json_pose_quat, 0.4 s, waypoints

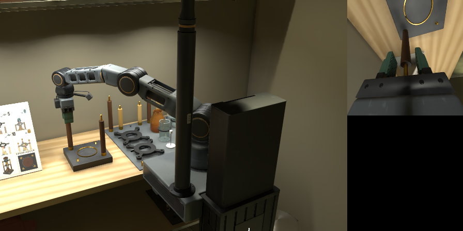R 580 359 190, 0 0 -100, -99 14 0, 44. Base. Camera -929 734 880, 78 -47 -41, -51 -86 2
{"arm": {"position": [0.580, 0.359, 0.190], "rotation": [0.000, 0.656, -0.755, -0.001], "gripper": 0.044}, "base": [0.000, 0.000, 0.000]}

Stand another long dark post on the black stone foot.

{"arm": {"position": [0.580, 0.360, 0.232], "rotation": [0.000, 0.656, -0.754, -0.001]}}
